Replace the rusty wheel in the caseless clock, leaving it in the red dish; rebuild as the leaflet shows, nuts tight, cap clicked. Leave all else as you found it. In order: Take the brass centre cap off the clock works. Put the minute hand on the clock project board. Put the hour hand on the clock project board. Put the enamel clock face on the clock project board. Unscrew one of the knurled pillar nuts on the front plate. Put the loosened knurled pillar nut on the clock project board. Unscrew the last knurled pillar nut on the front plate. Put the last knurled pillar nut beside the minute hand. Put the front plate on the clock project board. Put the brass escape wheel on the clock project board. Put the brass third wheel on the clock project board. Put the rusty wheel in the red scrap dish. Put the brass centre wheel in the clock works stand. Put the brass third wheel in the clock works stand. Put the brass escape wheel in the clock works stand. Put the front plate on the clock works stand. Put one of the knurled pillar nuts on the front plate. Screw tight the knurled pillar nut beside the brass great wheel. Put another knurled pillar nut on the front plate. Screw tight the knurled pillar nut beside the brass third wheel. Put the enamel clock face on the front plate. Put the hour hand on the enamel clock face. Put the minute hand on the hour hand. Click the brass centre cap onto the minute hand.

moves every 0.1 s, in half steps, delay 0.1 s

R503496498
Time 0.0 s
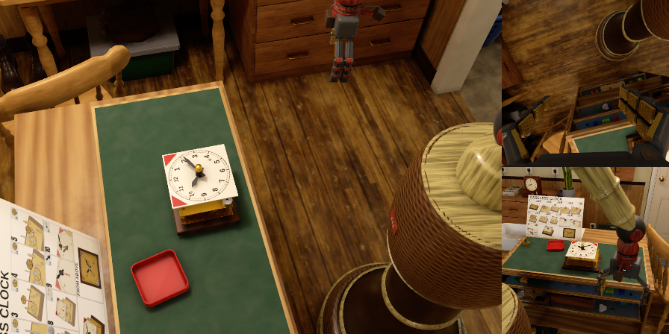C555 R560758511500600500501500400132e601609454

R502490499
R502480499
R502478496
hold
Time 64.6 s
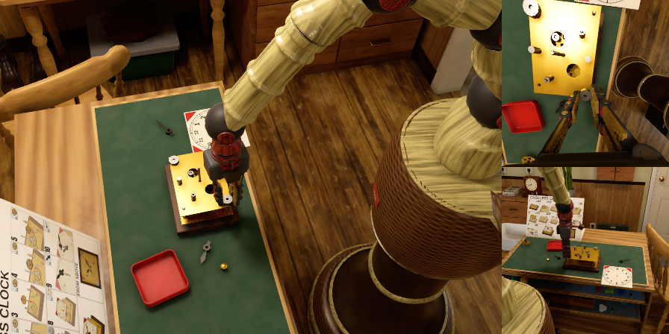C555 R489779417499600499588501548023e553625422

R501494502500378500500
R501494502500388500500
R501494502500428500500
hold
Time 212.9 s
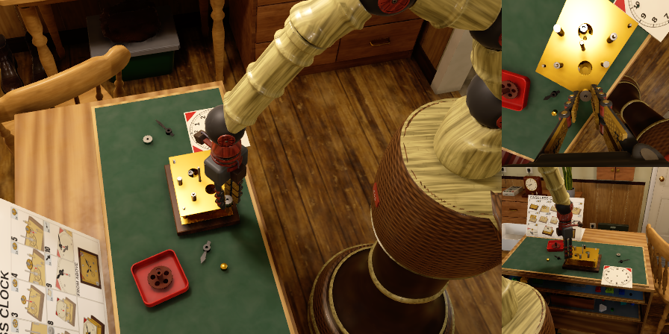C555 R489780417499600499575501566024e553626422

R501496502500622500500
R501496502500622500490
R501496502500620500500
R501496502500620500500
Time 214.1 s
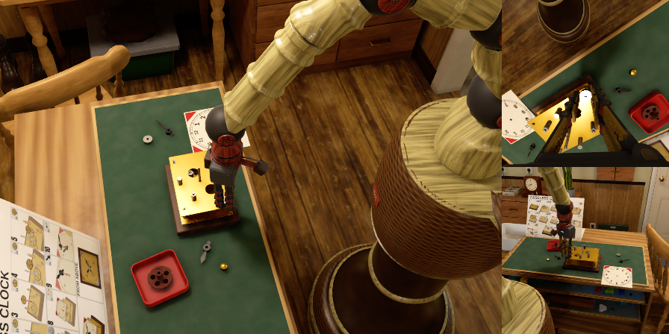C555 R489780417500600500462500407023e553626422

R500496500500622500500
R500496500498622501500
R501496502500622500500
R501496502500622500500
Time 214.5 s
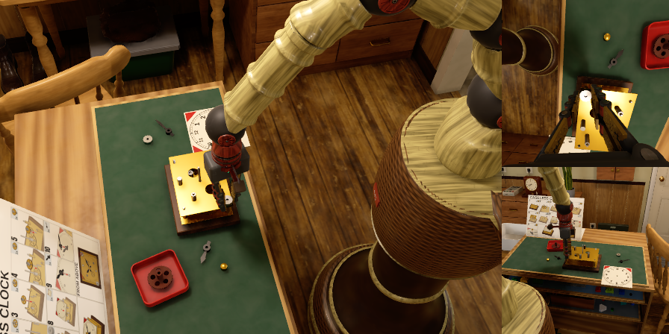C555 R489780417500600500404500472023e553626422

R501496502500622500500
R501496502500620500500
R501496502500620500510
R501496502500622500509
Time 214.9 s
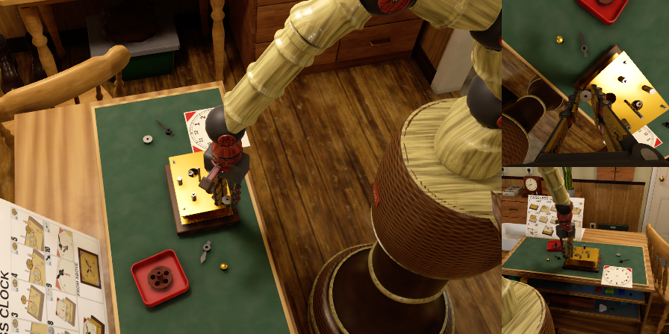C555 R489780417500600500417500556023e553626422

R501496502500606500500
R501496502500522500500
R501496502500432500500
R504498502500388500500
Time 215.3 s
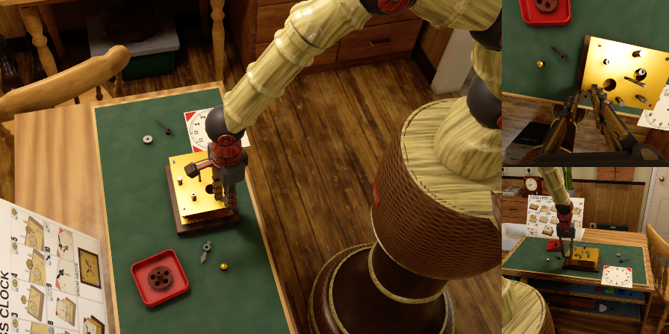C555 R489780416499600500447500585030e553626422

R504498502500380500500
R504498502500378500500
R502496503500378500500
R502496503500378500500
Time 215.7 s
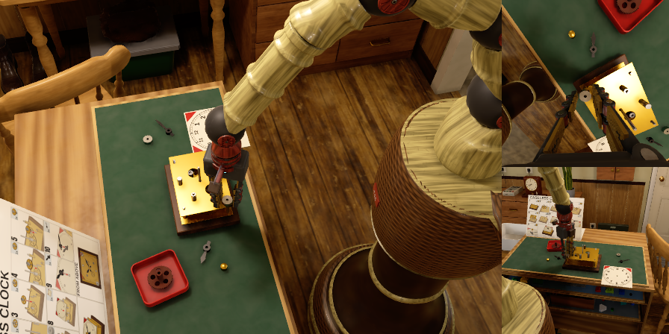C555 R489780416500600500401500513032e553626422

R502496503498380501500
R504498502498380501500
R502498503500378500500
R501496502500378500500
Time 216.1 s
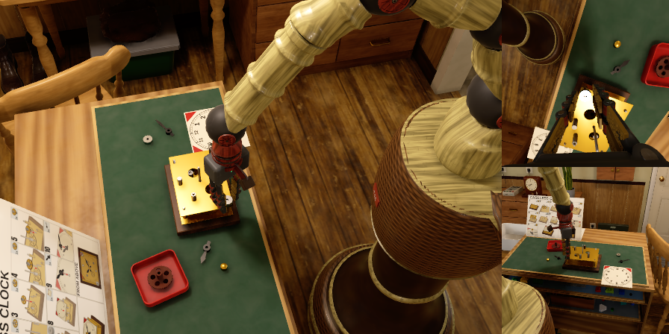C555 R489781417499600499427499431032e553626422

R501496502500378500500
R502496503500380500500
R502498503500380500500
R501498502500378500500
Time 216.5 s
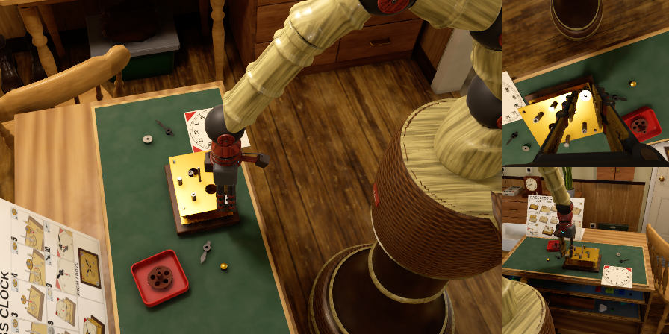C555 R489780417500600500508500400032e553626422

R503498501500378500500
R503496501498380501500
R503496501498380501500
R502496503499378503500
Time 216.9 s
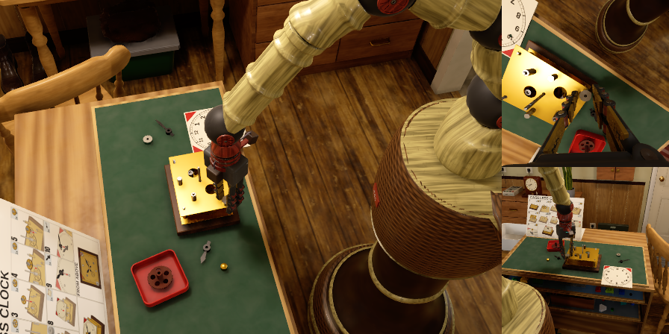C555 R489780417500600499583500444032e553626422

R501496502501378502500
R501496502500378500500
R503496501500380500500
R504498502500380500500
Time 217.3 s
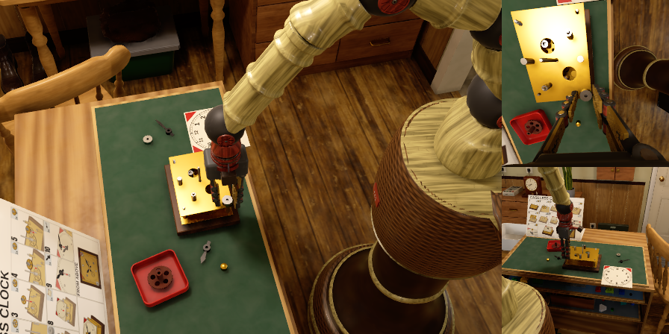C555 R489780417500600500596500529032e553626422

R504498502500378500484
R501496502498378501500
R501496502498388501500
R504496502500428500500
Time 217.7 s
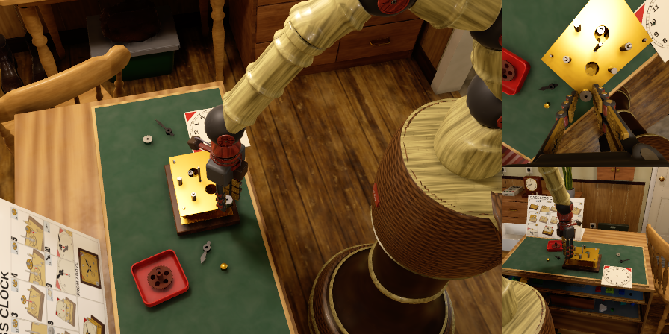C555 R489780416500600499538501593032e553626422

hold
hold
hold
hold
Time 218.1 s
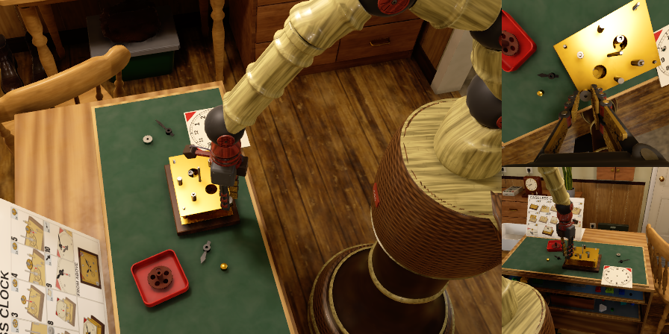C555 R489780416500600500517500598024e553626422

hold
R501498502500548500490
R501498502500598500500
R501498502500620500500
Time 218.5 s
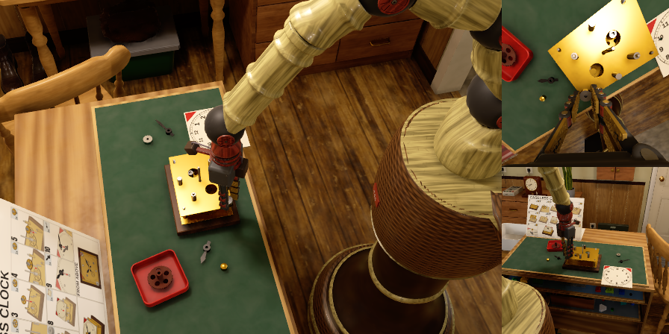C555 R489780416500600500540500592023e553626422

R501498502500622500500
R501498502500622500500
R501498502500620500500
R501498502500620500500
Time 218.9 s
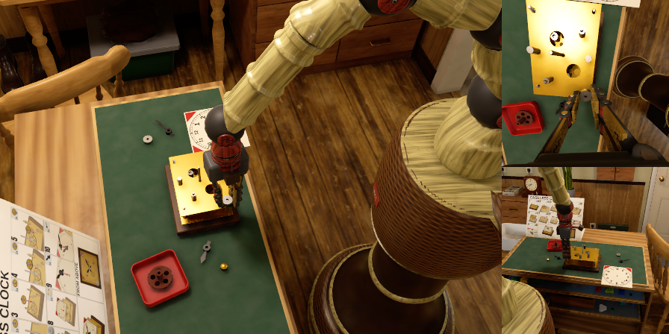C555 R489780417500600499596501526023e553626422

R501498502500622500500
R501498502500622500500
R501498502500622500500
R501498502500622500500
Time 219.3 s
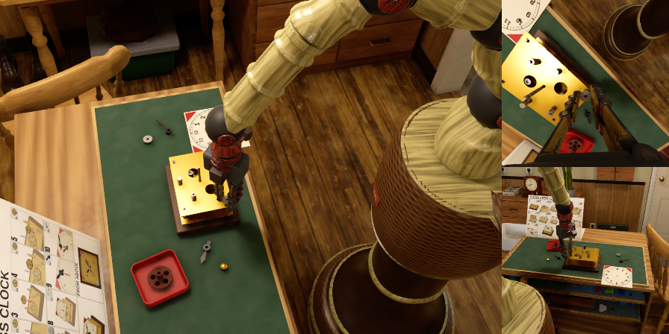C555 R489780417499600500581500442023e553626422

R501498502500622500500
R501498502498620501500
R501498502498620501500
R501498502500622500500
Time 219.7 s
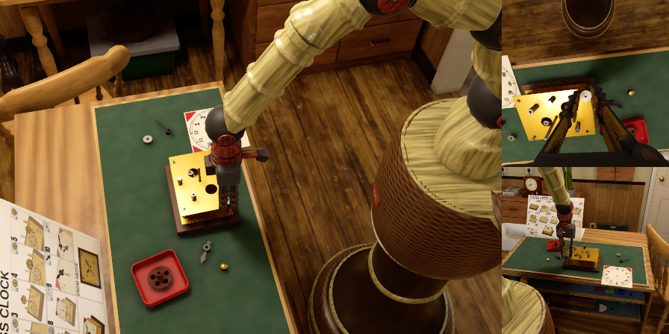C555 R489781417499600500506500400023e553626422

R501498502500622500500
R501498502500622500500
R501498502500622500500
R501498502500622500500
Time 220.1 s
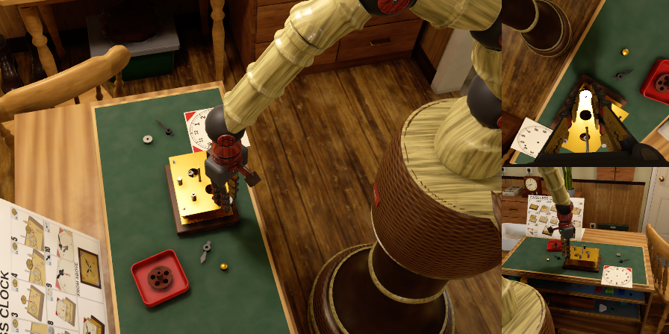C555 R489781417500600500426500433023e553626422

R501498502500622500500
R501498502500622500500
R501498502500620500500
R501498502500620500500
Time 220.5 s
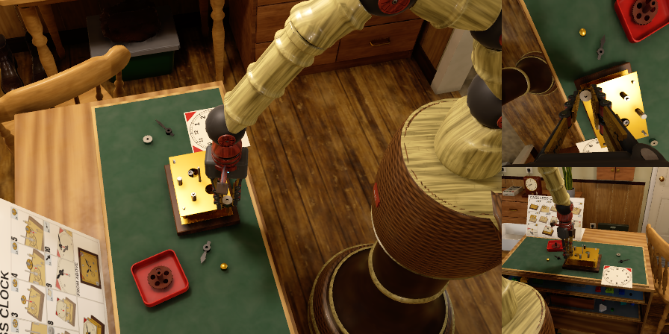C555 R489781417499600499401500516023e553626422

R501498502500622500510
R501498502500622500509
R501498502500606500500
R501498502500522500500
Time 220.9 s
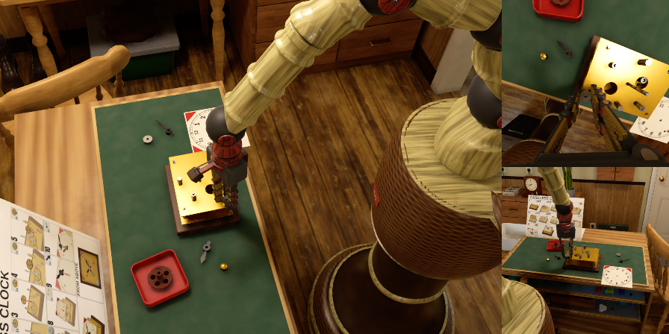C555 R489781416499600500449500586023e553626422

R501498502500432500500
R504496502500388500500
R504496502500380500500
R504496502500378500500
